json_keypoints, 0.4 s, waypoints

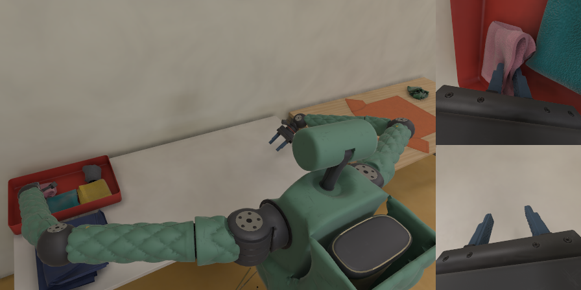R 676 -398 917, 0 74 -67, 100 0 0, 60. L 895 843 837, 66 0 -76, -76 -1 -66, 19. Base. Camera -257 600 1990, 64 -41 -65, -48 -88 9
{"right": {"points": [676.3, -486.8, 997.9, 635.7, -397.9, 917.5, 715.9, -397.7, 917.3]}, "left": {"points": [816.6, 842.4, 928.0, 880.4, 842.5, 824.5, 910.0, 843.0, 850.1]}, "base": [0.0, 0.0, 0.000]}

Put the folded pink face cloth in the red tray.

{"right": {"points": [676.5, -487.1, 997.4, 635.9, -398.0, 917.3, 716.1, -397.7, 917.0]}, "left": {"points": [814.7, 841.6, 931.1, 873.3, 842.3, 822.9, 914.1, 842.7, 858.5]}}
